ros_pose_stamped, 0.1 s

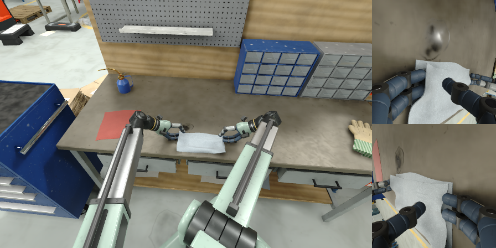R 360 -581 831, 58 50 -64, -42 -50 -76, 21, tips 0 -20 145, 12 19 146, -12 18 146. L 518 -423 831, -30 -71 -64, -35 -54 76, 21, tips 0 20 145, 12 -19 146, -12 -18 146. Camera 22 -53 1549, 53 -44 -72, -64 -77 0
right_pose: {position: {x: 0.3603, y: -0.5806, z: 0.8307}, orientation: {x: -0.842, y: 0.336, z: -0.198, w: 0.373}}
right_gripper: {position: 0.0214}
right_thumb: {thumb_x: 0.0000, thumb_y: -0.0200, thumb_z: 0.1453}
right_index: {index_x: 0.0115, index_y: 0.0191, index_z: 0.1464}
right_middle: {middle_x: -0.0115, middle_y: 0.0179, middle_z: 0.1458}
left_pose: {position: {x: 0.5183, y: -0.4234, z: 0.8309}, orientation: {x: 0.877, y: -0.228, z: -0.062, w: 0.419}}
left_gripper: {position: 0.0214}
left_thumb: {thumb_x: 0.0000, thumb_y: 0.0199, thumb_z: 0.1454}
left_index: {index_x: 0.0115, index_y: -0.0191, index_z: 0.1464}
left_middle: {middle_x: -0.0115, middle_y: -0.0181, middle_z: 0.1462}

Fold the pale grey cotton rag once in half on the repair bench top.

right_pose: {position: {x: 0.3440, y: -0.5963, z: 0.8314}, orientation: {x: -0.843, y: 0.333, z: -0.199, w: 0.374}}
right_gripper: {position: 0.0203}
right_thumb: {thumb_x: 0.0000, thumb_y: -0.0194, thumb_z: 0.1451}
right_index: {index_x: 0.0115, index_y: 0.0188, index_z: 0.1463}
right_middle: {middle_x: -0.0115, middle_y: 0.0178, middle_z: 0.1469}
left_pose: {position: {x: 0.5320, y: -0.4043, z: 0.8313}, orientation: {x: 0.876, y: -0.231, z: -0.061, w: 0.420}}
left_gripper: {position: 0.0206}
left_thumb: {thumb_x: 0.0000, thumb_y: 0.0194, thumb_z: 0.1452}
left_index: {index_x: 0.0115, index_y: -0.0188, index_z: 0.1464}
left_middle: {middle_x: -0.0115, middle_y: -0.0188, middle_z: 0.1463}
